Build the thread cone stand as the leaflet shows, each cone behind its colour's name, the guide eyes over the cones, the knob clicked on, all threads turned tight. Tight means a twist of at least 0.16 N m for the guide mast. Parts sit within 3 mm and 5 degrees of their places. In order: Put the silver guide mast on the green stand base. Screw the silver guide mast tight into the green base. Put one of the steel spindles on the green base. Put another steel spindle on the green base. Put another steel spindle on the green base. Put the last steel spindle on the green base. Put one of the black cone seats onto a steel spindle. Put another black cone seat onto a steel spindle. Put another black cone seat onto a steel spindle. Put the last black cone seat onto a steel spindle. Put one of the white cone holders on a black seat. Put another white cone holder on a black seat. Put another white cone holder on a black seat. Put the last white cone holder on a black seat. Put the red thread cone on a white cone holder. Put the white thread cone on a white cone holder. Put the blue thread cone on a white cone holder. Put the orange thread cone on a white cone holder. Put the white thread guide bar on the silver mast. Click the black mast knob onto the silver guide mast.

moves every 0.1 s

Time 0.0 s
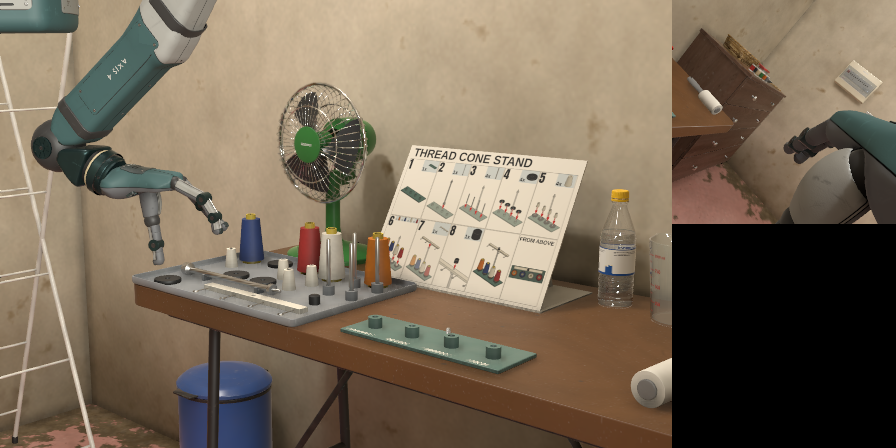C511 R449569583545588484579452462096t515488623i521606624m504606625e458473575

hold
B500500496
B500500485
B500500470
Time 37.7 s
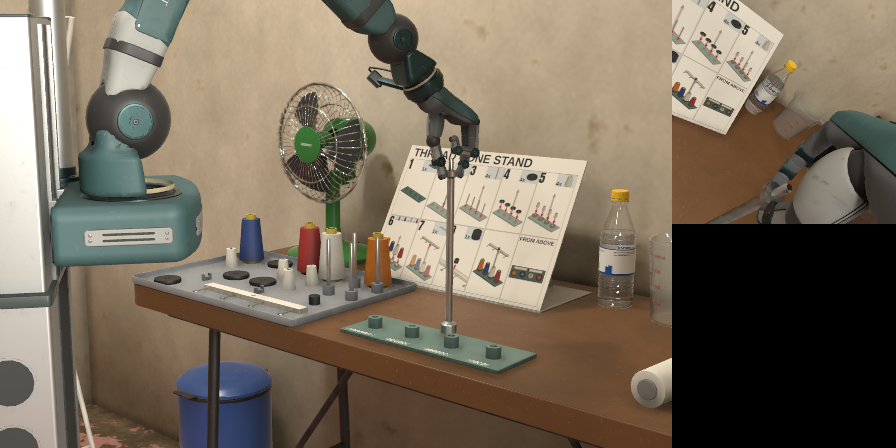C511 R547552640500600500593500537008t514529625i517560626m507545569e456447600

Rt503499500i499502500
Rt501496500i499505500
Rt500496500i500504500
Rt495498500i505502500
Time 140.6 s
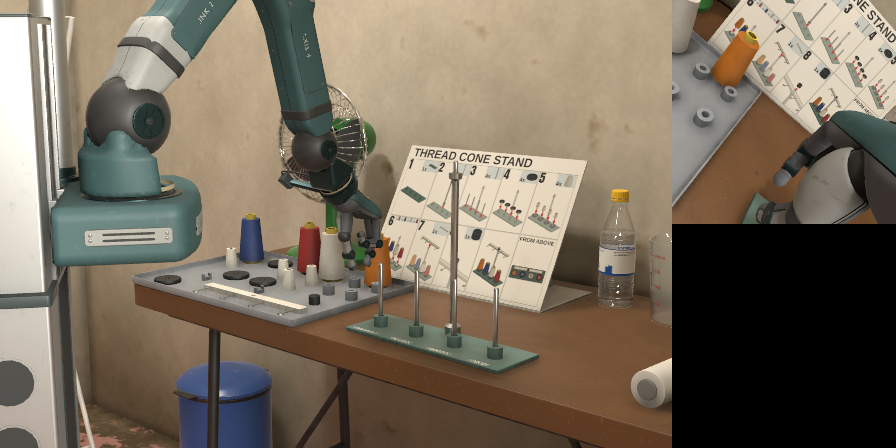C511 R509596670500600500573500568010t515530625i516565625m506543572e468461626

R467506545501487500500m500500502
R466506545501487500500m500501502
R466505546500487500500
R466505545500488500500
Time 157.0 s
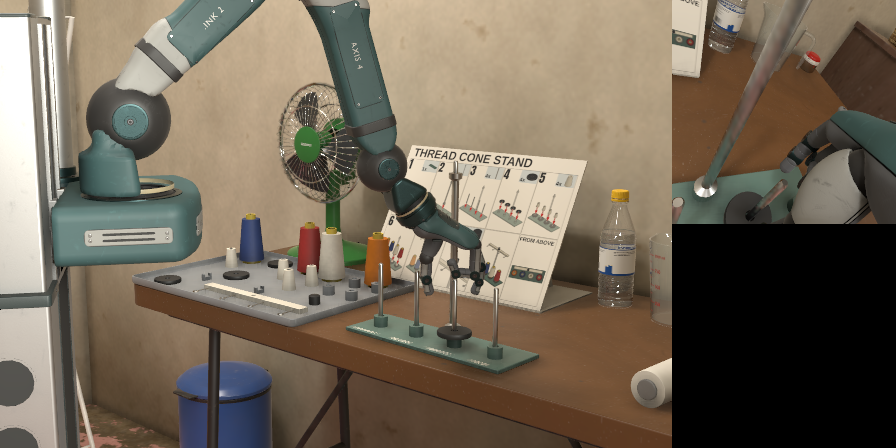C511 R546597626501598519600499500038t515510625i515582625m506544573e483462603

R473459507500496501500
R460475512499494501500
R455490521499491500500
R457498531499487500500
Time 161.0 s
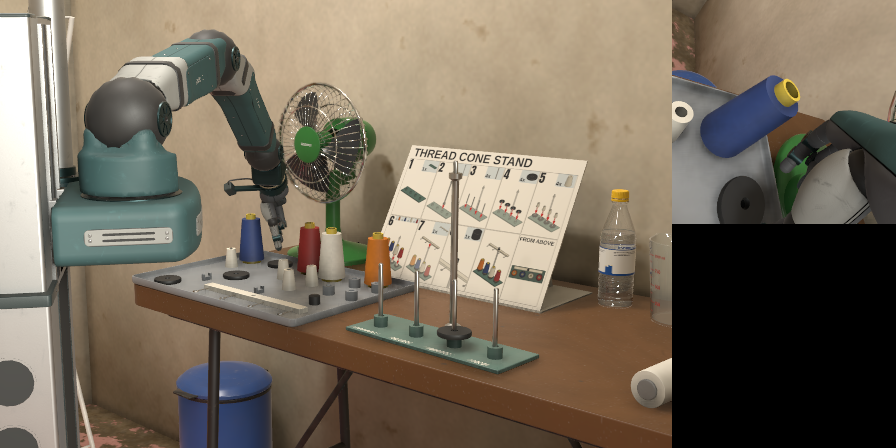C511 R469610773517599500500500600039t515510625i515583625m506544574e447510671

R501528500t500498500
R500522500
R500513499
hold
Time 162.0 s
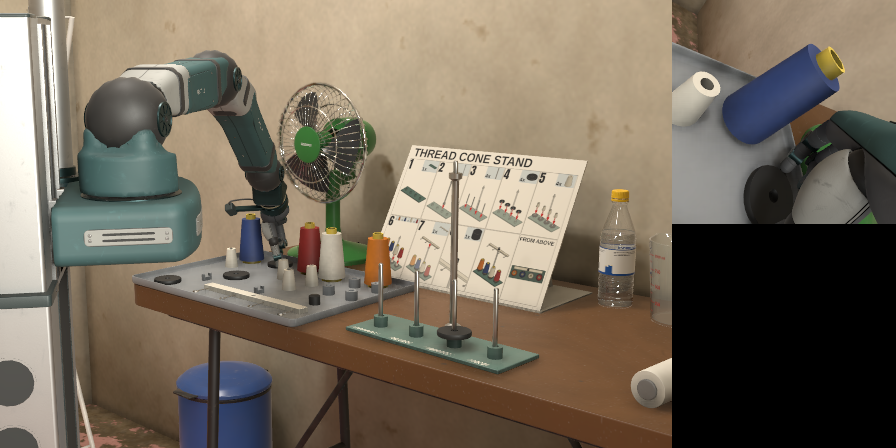C511 R469619773517599500500500600038t515510624i515582625m506544574e448517673

Rt500504500i500495500
Ri500495500
Rt501504500i500495500
Rt501501500i501499500
Rt501504500i501496500m500500498
Rm500500497
Rt500505500i500495500m500500497
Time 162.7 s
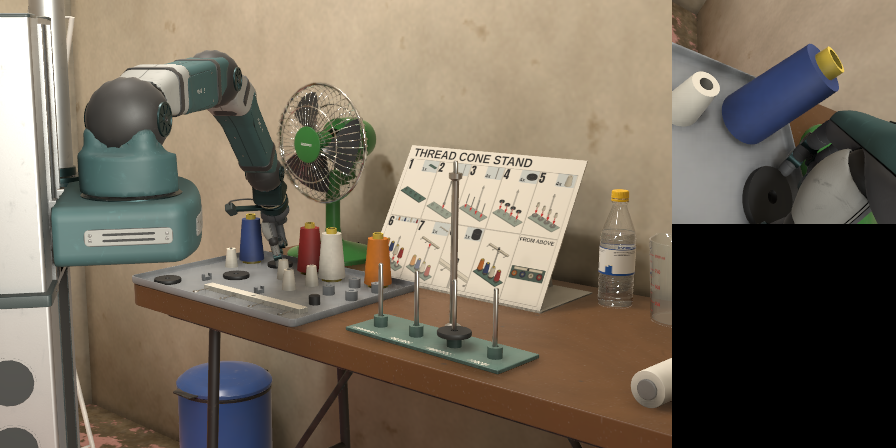C511 R469619773517598500500500600035t515511624i515578625m506544573e448517673

Rm500500497
hold
Rt501506500i501495500m500500497
R499501498
R494500493500499500500
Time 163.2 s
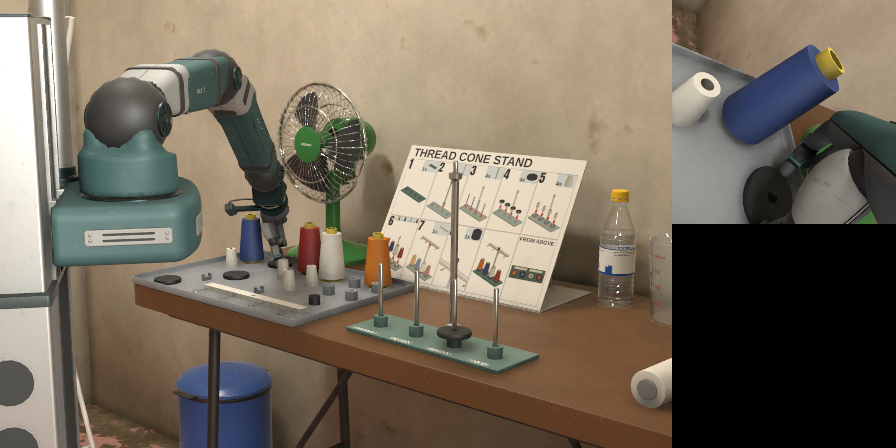C511 R469619772517598501500499600034t515513625i515578626m506544568e448517672

R489500488499498500500
R490500490
hold
R499500500500500500500
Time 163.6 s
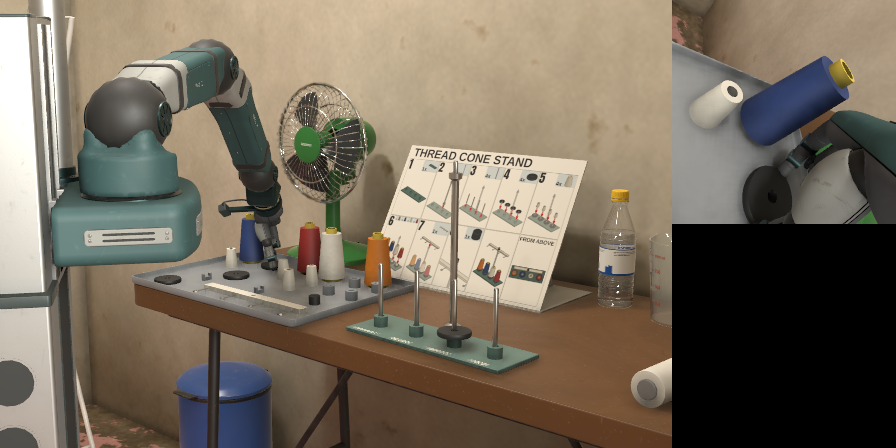C511 R466619769517598500498500600033t515513625i515578626m506544568e446513672

R500500500
hold
Rt500504499i500496499
Rt500501500i500498500
Rt500499500i500501500
Rt500497500i500503500
Rt500495500i500506500
Rt500495500i500508500m500500503
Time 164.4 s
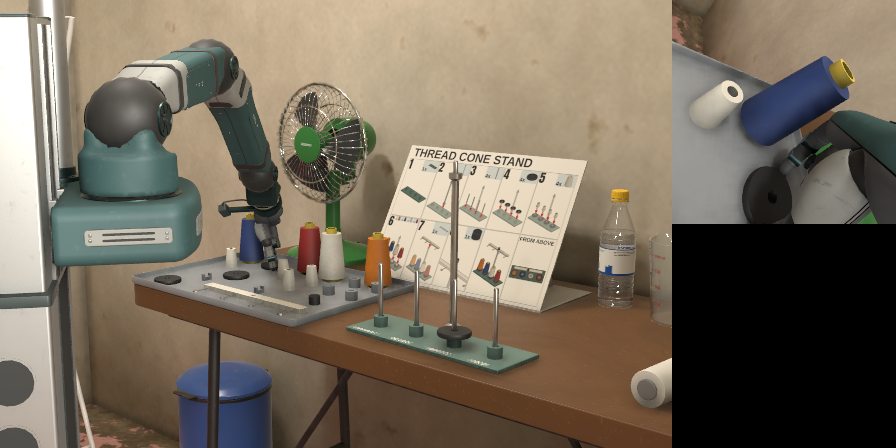C511 R466619769517598500498500600040t515508625i515582626m506544568e446512672

Rt500498500i500507500m500500505
Ri500503500m500500505
Rt500501500i500499500
R500499500501503502500m500500502
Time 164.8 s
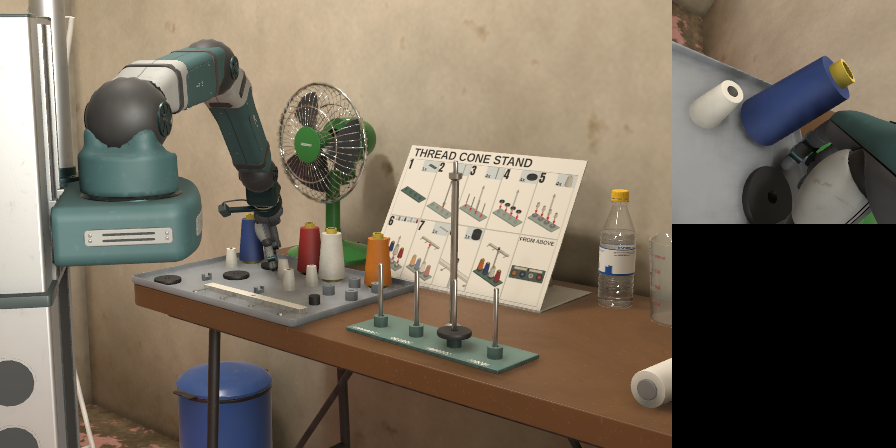C511 R466619769517599500498500600043t515507625i515586626m506544573e446513672

R500499499501507505500
R501499499502510508500
R502500499502512509500
R502500499502513510500
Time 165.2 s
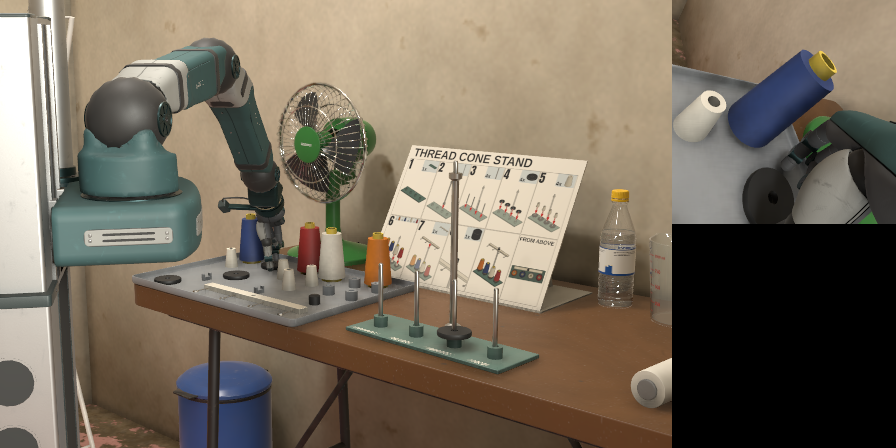C511 R466619769508600501511498599042t515508625i515586626m506544574e447512672

R502500499502514510500
R503500499503514510500
R503500499503513509500
R503500499502513509500
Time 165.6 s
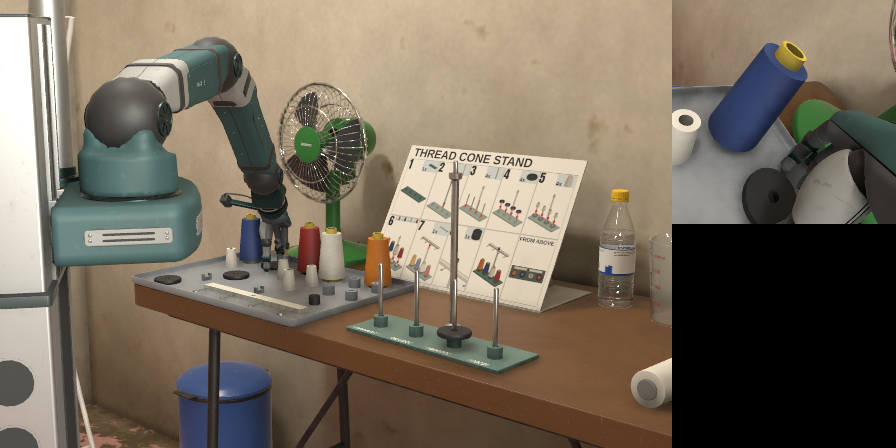C511 R466619769494600504531498595042t515508625i515586626m506544574e448512672

R503501499502513509500
R502502499502511508500
R501502499502508506500
R501502499501504503500t501500500
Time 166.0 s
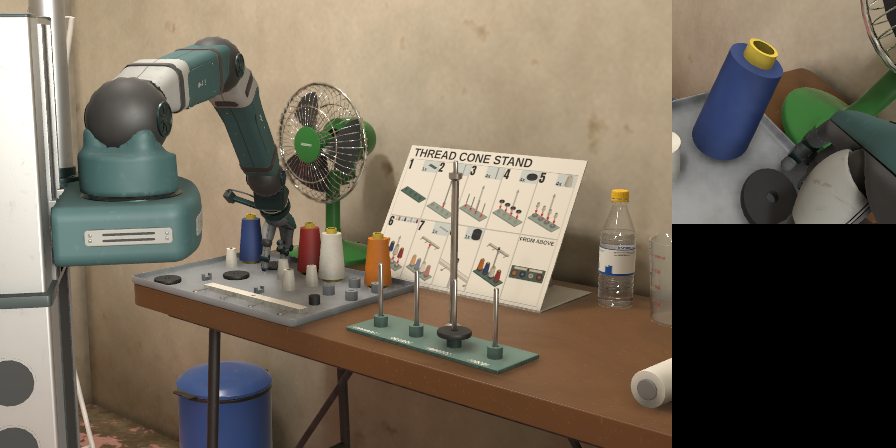C511 R467619769483598509547500588042t514508625i515586626m506544574e449512671

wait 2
Rt502501500
Rt501504500i500496500
hold
Ri500496500
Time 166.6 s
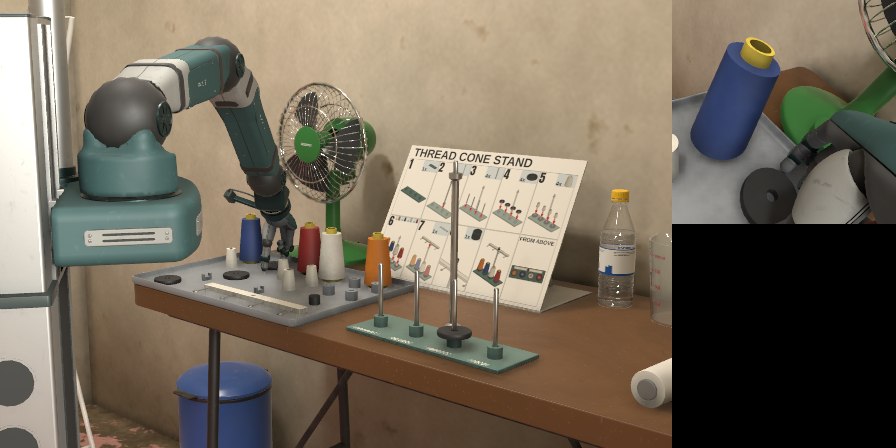C511 R467619769483598509547500588040t515509624i515583626m506544574e449512671

Rt500504500i500496500
Rt500504500i500495500
Rt500504500i500495500
Rt500504500i500495500
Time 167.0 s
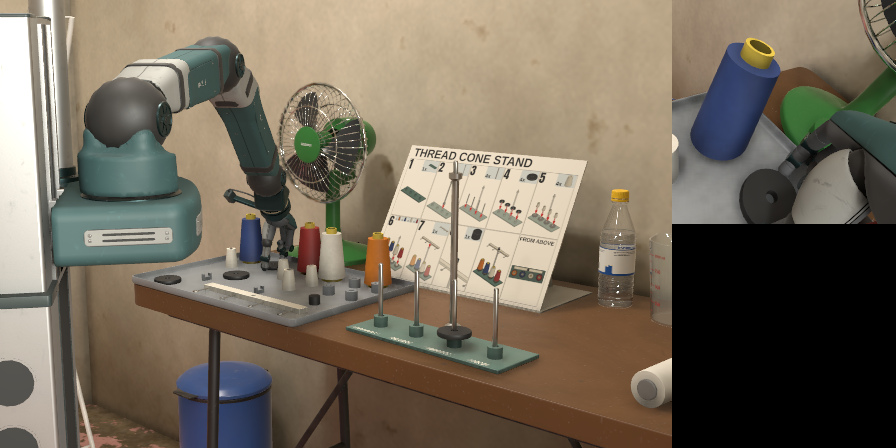C511 R467619769483598509547500588035t515511624i515577626m506544574e449511671

Rt500501500i500498500
Rt500505500i500495499m500500498
Rm500500497
Rt500506500i500495499m500500497
Ri501495500m500500497
hold
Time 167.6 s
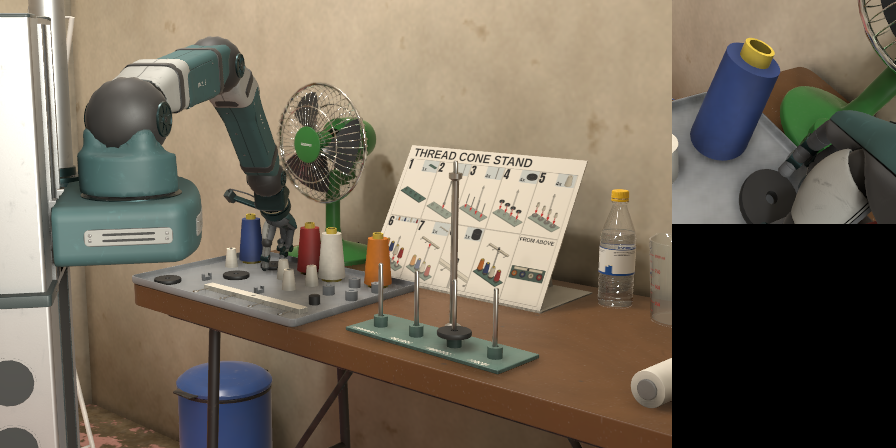C511 R467619769483598509547500588034t515511625i515576625m506544571e449511671

Rm500500497
hold
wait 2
R500501499
R500500499
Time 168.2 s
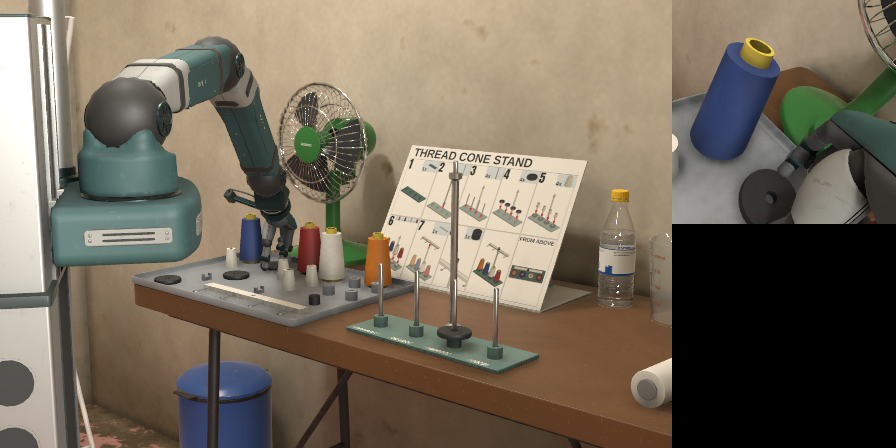C511 R467619769483598509547500588034t515511625i515576626m506544568e449511671

R500498500
R500495500
R500492500
R500486499
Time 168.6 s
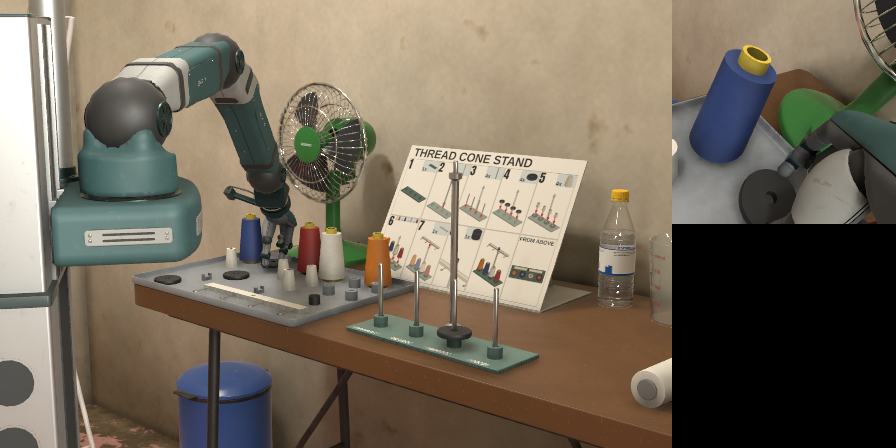C511 R467617769483598509547500588034t515511625i515576626m506544568e449510671

R500477498500500500500
R502464494
R505454488500501500500
R509452479500502500500
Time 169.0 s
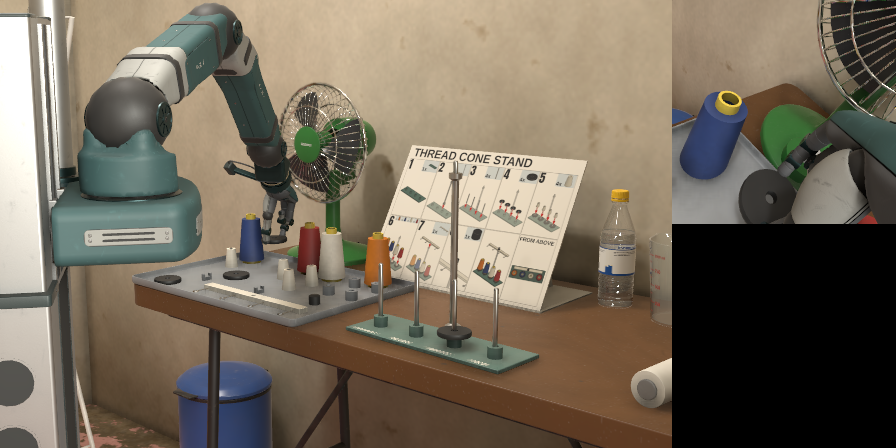C511 R468601765484598510548499588034t515511625i515576626m506544568e449498667

R512457471499503500500
R516466463499504500500
R518474456499505500500
R520483452499506500500
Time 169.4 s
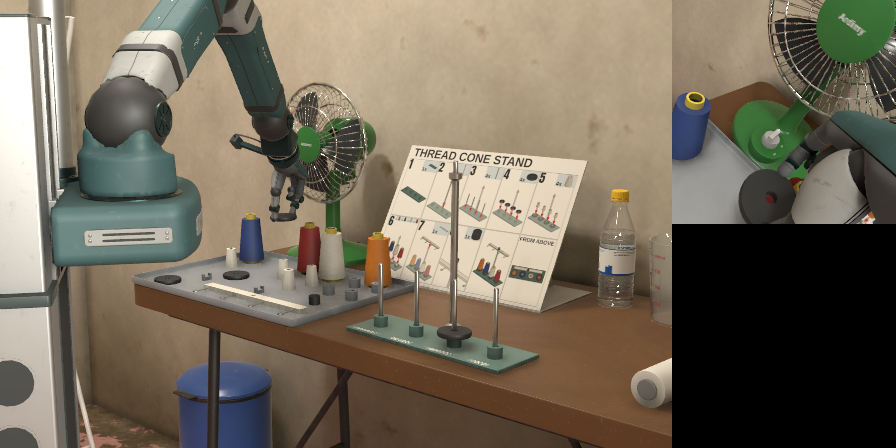C511 R475588749484598511553499585034t515511625i515576626m506544568e450479657

R521490450499507500500
R522496449499507500500
R522498449499507500500
R522498449499508500500
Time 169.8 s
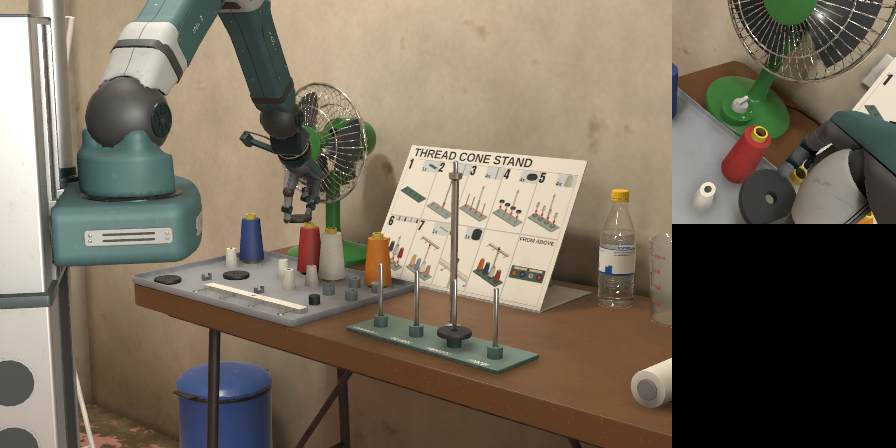C511 R483586729485598512561499579034t515511625i515576626m506544568e453468647

R523498448499508500500
R523498448499509500500
R523498448499509500500
R523498448499509500500
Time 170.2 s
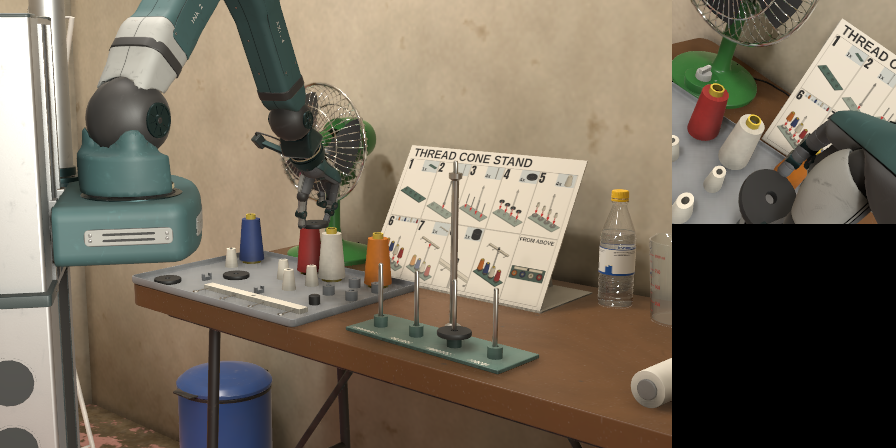C511 R491585710486598514570500572034t515511625i515576626m506544568e456461637

R523498448499510500500
R523498448500511500500
R523497448500511500500
R523497448499511500500
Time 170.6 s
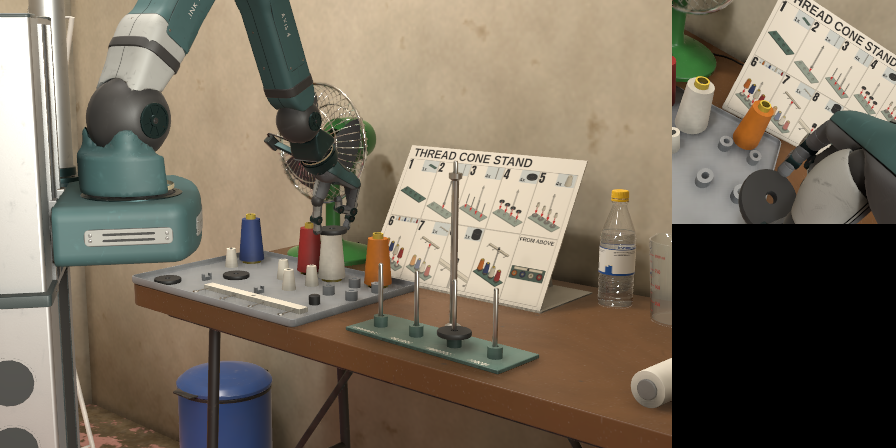C511 R500584687489598516581500559034t515511625i515576626m506544568e458456627

R523498448499512500500
R523498447499512500500
R523498447499513500500
R523498447499514500500
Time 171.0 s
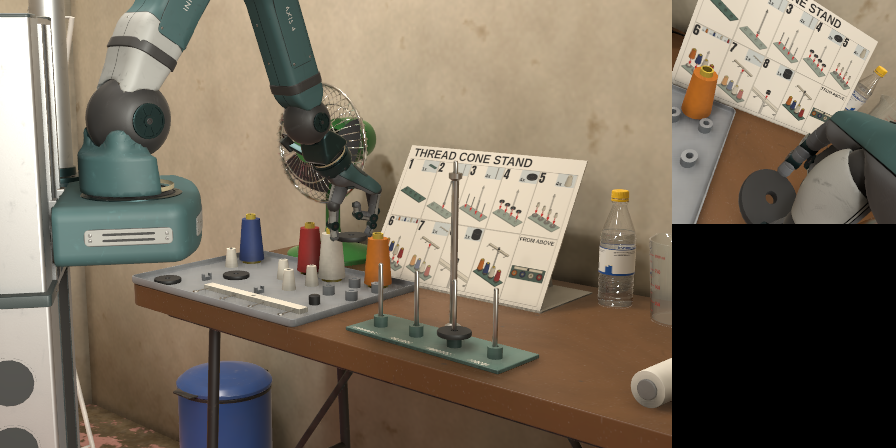C511 R509583666491598518590500543034t515511625i515576626m506544568e460453617

R524498447499514500500
R525498447499514499500
R526497447499515499500
R528498448499515500500
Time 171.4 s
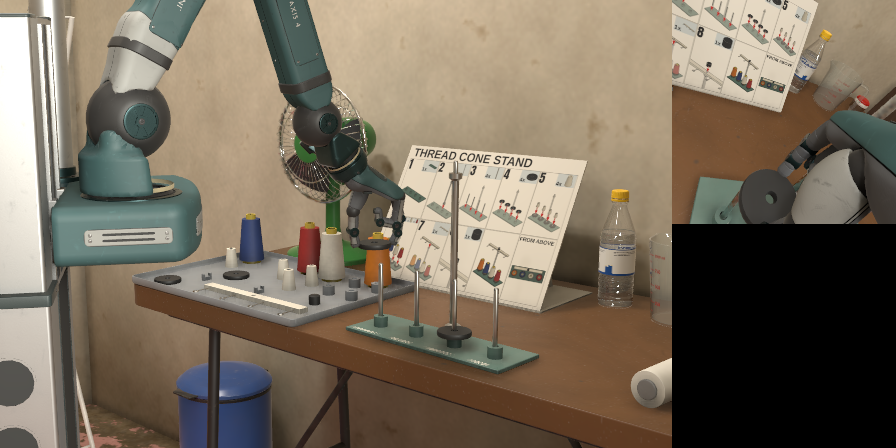C511 R518582645495598519597500524034t515511625i515576626m506544568e461451609

R532498450499515500500
R536498454499514500500
R540497457499513499500
R543497460499512499500
